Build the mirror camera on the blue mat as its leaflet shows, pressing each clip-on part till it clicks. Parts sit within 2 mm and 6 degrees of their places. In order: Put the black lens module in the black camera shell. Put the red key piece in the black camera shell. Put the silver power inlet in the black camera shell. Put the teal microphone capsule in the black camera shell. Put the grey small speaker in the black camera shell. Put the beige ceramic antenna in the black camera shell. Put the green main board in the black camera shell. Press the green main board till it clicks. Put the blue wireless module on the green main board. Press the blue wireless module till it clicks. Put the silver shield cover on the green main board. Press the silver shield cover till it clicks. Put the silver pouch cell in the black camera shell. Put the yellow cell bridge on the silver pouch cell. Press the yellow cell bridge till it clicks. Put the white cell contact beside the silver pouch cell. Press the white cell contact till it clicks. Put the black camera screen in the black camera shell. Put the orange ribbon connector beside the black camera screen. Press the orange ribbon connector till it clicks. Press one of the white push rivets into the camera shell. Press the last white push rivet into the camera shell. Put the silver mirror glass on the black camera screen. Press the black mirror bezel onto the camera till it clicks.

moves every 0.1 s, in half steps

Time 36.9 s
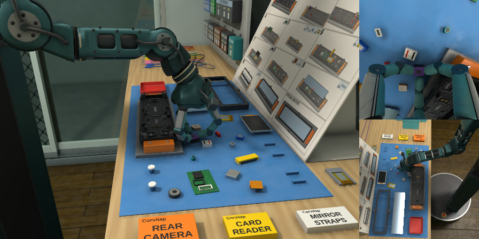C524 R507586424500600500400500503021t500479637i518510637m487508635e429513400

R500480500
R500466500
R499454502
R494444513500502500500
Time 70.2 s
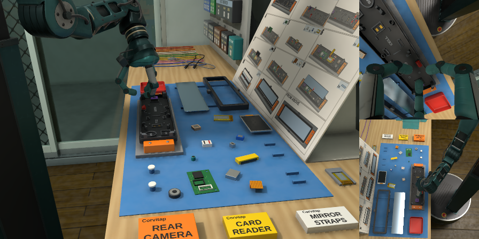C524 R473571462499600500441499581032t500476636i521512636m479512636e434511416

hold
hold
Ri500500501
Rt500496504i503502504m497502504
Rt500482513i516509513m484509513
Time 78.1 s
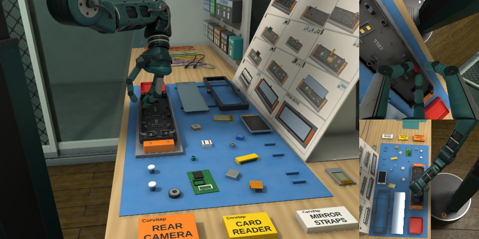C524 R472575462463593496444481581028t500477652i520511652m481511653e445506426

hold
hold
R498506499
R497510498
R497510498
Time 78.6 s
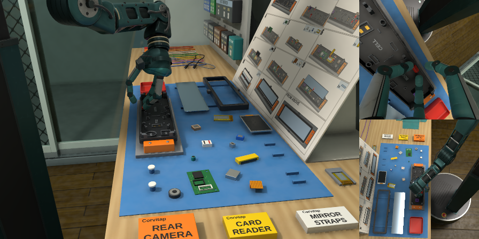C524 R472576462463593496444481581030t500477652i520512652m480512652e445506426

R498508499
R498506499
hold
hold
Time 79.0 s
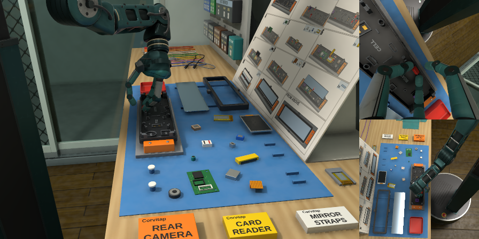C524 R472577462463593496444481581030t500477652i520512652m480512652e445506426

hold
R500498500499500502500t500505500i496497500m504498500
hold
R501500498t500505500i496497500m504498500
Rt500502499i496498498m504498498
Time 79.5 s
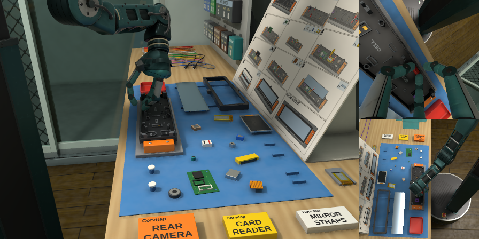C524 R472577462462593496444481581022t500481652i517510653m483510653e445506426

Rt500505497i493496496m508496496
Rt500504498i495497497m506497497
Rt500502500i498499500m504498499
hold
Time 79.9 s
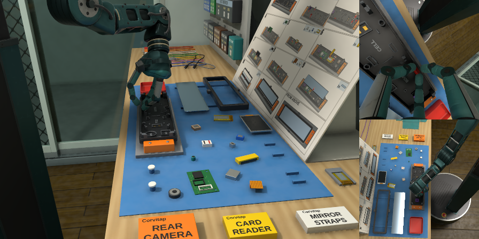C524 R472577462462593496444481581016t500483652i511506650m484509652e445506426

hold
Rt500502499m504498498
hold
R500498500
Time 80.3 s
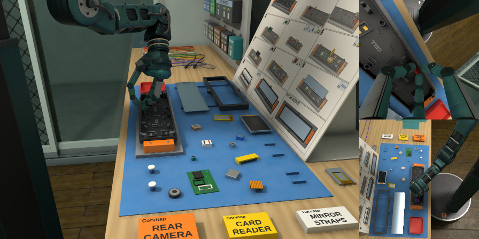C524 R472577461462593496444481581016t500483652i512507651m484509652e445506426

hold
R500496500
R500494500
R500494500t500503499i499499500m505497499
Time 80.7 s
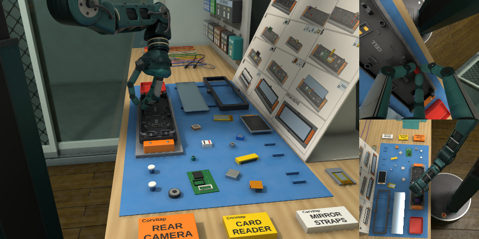C524 R472576461462593496444481581016t500482652i512507651m485509652e445506426

R500496500i499500500m503498499
R500498500
hold
hold
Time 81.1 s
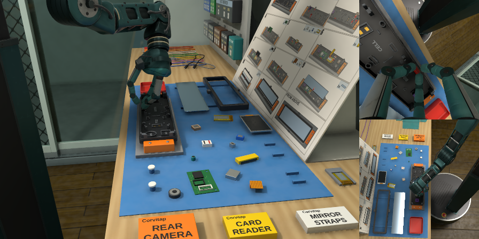C524 R472575462462593496444481581015t500483652i511506651m485509652e445506426

R498498499502500489500
R498498499503500480500
R494498499503500473500
R493500500503500469500
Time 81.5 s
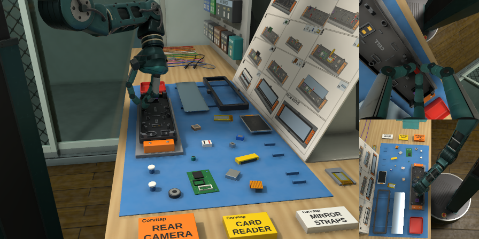C524 R472575462472596497443486581015t500483652i511506651m485509652e441508422

R494502499503500469500
R494502499505498470500
R494502499504498472500
R494504499504500474500
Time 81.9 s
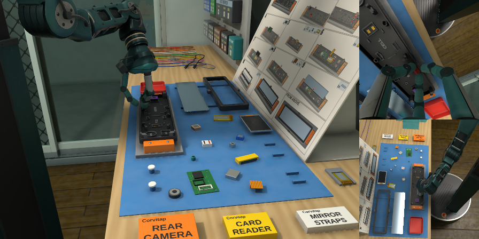C524 R471576461498600499440499580015t500483652i511506651m485509652e434511416

R496502500502500485500
hold
hold
hold
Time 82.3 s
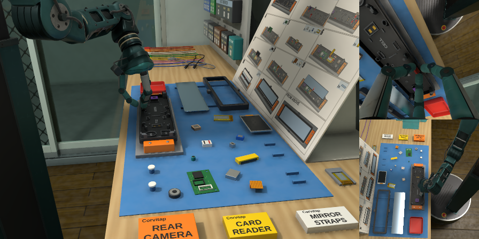C524 R470576461505600501440503580015t500483652i511506651m485509652e432511414

R500504500500500496500
R498506499501500491500
R498504499502500489500
R498502499502500489500
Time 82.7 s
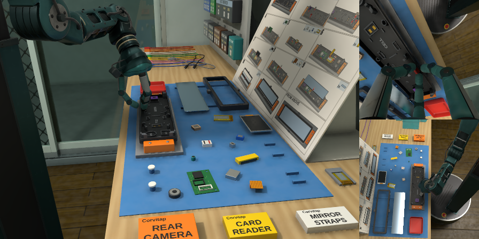C524 R471577461510599501440505580015t500483652i511506651m485509652e431512413

hold
hold
hold
R502502501
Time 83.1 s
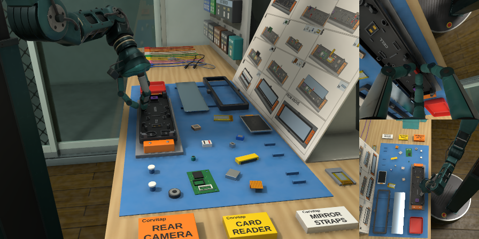C524 R470577461513599501440507580015t500483652i511506651m485509652e431512413

hold
R499502502499500497500
R497502501501500494500
R498502499501500494500
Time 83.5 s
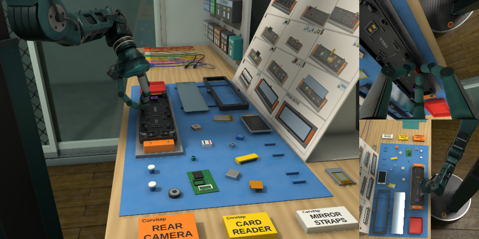C524 R470577462515599502440508580015t500483652i511506651m485509652e430512413

R498502499501500494500
R498502499501500494500
R500502500500500496500
R500502500499500497500
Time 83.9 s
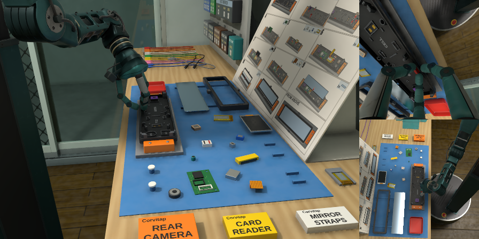C524 R470578461519598502441510580015t500483652i511506651m485509652e430512412

hold
hold
Rt500501500m502499499
Rt500501500m500500501
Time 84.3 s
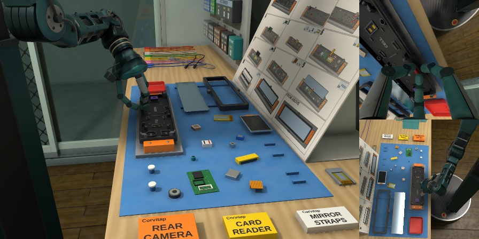C524 R470578461520598502441510580016t500483652i511506651m485509652e430512412

Rt500499500i501501500m499501500
Rt500498500i502501500m498501500
Rt500497499i503502500m498501499
Rt500497500i503502500m497501500
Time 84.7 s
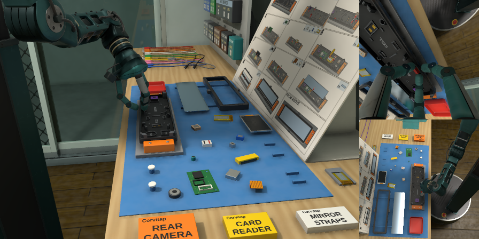C524 R470578461520598502441510580019t500481652i512507651m483510653e430512412

Ri504502501m498501500
Ri504503501
Rt500499500i504502501
hold
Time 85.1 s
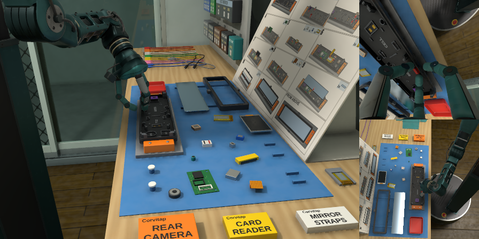C524 R470578461520598502441510580026t500478652i517510652m481511652e430512412

R500496500i502501501
R500490500
R500482500
R500474500
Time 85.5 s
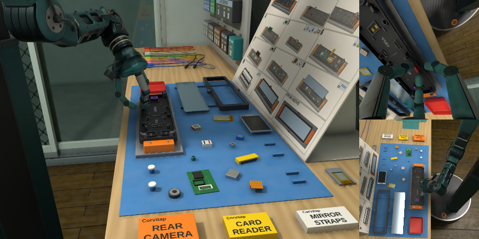C524 R470576462520598502441510580027t500478652i519511652m481511652e430512412

R500474500
R500482500
R500490500
hold
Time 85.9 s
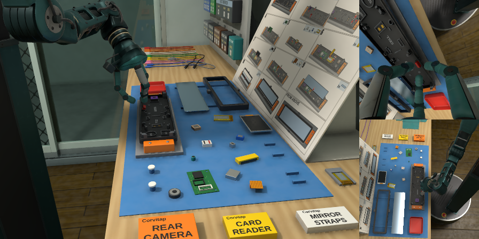C524 R470572462520598502441510580027t500478652i519511653m481511652e429512411

hold
hold
R500502504
R498506511
R497512520
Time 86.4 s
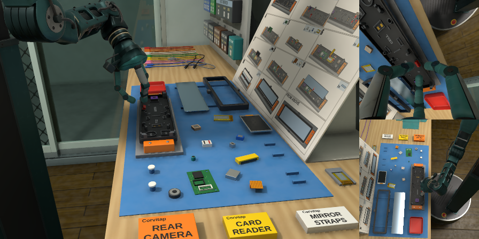C524 R470572463520598502441510580027t500478652i519511653m481511652e430512412

R495518523
R497518517
R497514508
R499510502
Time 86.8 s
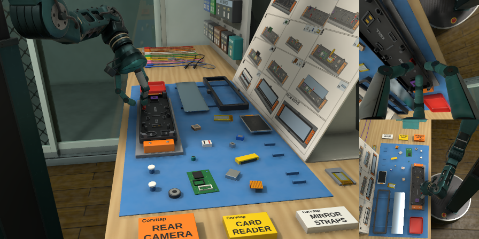C524 R469576466520598502441510580027t500478652i519511653m481511652e430511416

R500506500
R498506499
Rt500499501
R498506499
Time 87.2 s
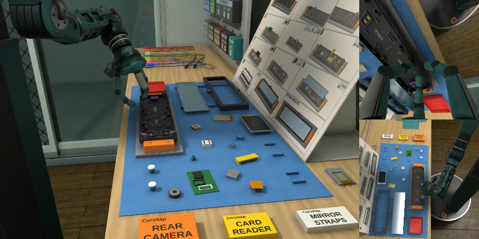C524 R469576466520598502441510580027t500479652i519511653m481511652e430511416

R500506500t500498501
Rt500498502
Rt500497502
hold
hold
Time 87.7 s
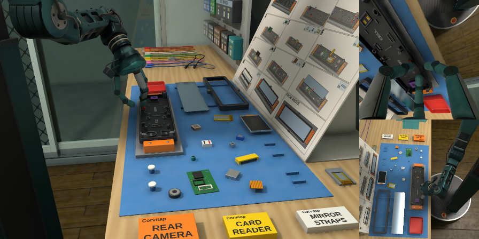C524 R469576466520598502441511580027t500479652i519511653m481511652e430511416

R501494498
R503484495t500496501
R504476490t500499500
R501474487t500501499
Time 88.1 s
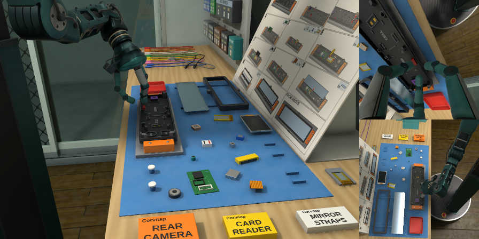C524 R469573465520598502441510580029t500476653i519511653m481511652e430511414

R500478486
R501486491
Rt500501500
hold
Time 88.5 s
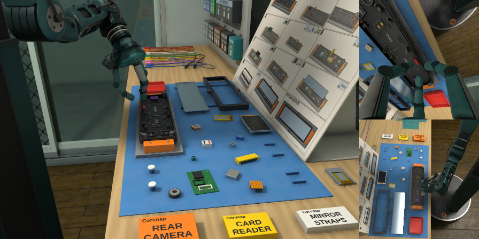C524 R469570463520598502441510580028t500477653i519511653m481511652e430512412

R500500500
hold
hold
Rt500491503i508505503m492505503
Rt500471506i525515506m475515506
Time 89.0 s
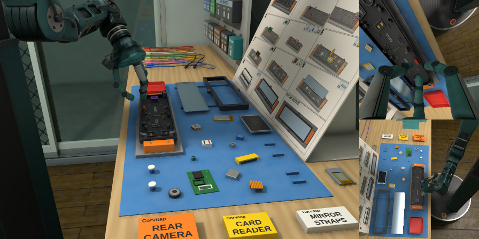C524 R469570463520598502441510580031t500476653i521512653m479512653e430512412

Rt500453503i542524503m458524503
Rt500453497i544526497m456526497
Rt500466494i531518494m469518494
Rt500481495
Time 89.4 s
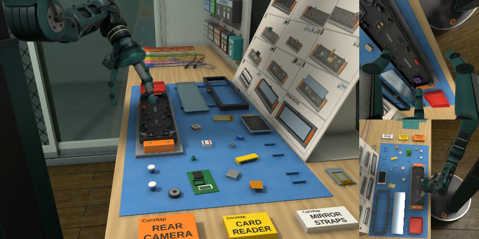C524 R469570463520598502441510580129t500427656i563536656m437536656e430512412

Rt500492498
hold
Rt500501500
Rt500507500i498499500m502499500
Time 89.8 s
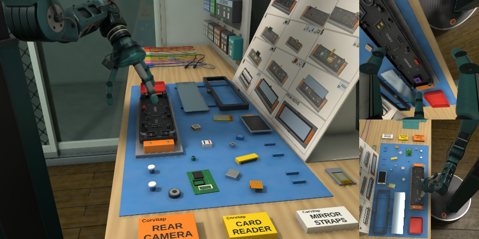C524 R469570463520598502441510580148t500415652i572542653m427542653e430512412

R501500498505504496500t500513500i493496500m507496500
R502498497510506495500t500512500i490494500m510494500
R504496493517514492500t500509500i491495500m509495500
R509492489524524492500t500506500i491495500m509495500
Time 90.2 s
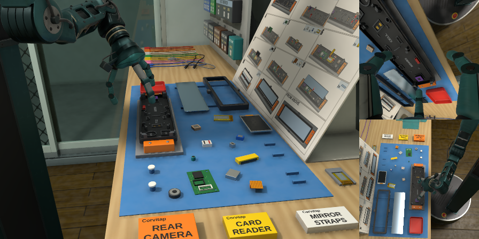C524 R470570463524597508446506584127t500429653i563536653m437536653e429512409

R514490485530532490500t500505500i491495500m509495500
R517486485534540491500t500505500i491495500m509495500
R518484483538546493500t500506500i491495500m509495500
R522484480538548496500t500507500i491495500m509495500
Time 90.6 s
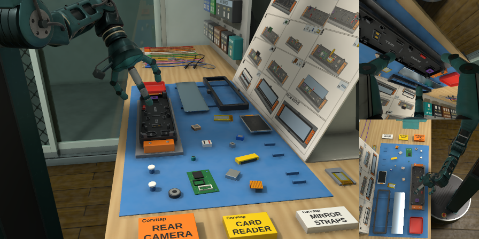C524 R474566460535591523473486595107t500436653i552530653m448530653e426513401

R522484480539550498500t500507500i491495500m510495500
R522484480539550498500t500508500i490495500m510494500
R523486479536550503500t500508499i490494497m510494497
R525488478531552510500t500508500i490494493m510494492
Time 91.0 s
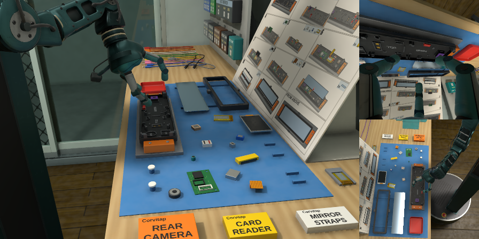C524 R479563455546582533509459591082t500446653i541523652m460523652e423513394

R527490479528552515500t500508500i490494488m510494488
R526492481528552520500t500511496i490494487m510494487
R528494482528554520500t500512491i491495490m510494491
R527494479526554519500t500511488i491495495m509495496
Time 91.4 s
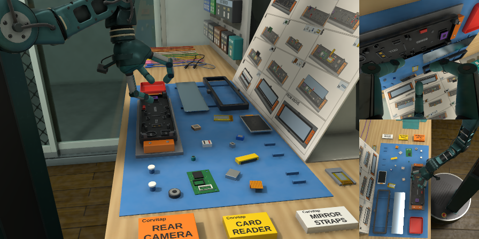C524 R484561451548582532544446572056t500457650i528516639m472516639e422513395

R526498476526554519500t500511488i492495498m508495498
R527502479526554519500t500510492i495497499
R527506479526554519500t500508496i496498500m505497500
R527508479526554519500t500506499i496498500m504498500
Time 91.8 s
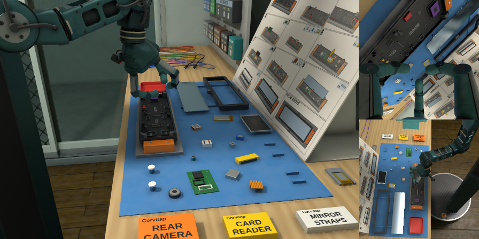C524 R490561446549582528575444535033t500471637i520512636m481511636e423513397

R527510479524554518500t500505500
R527512479524554518500t500504500
R527512479523554519500t500506500
R527510479521554523500t500502500
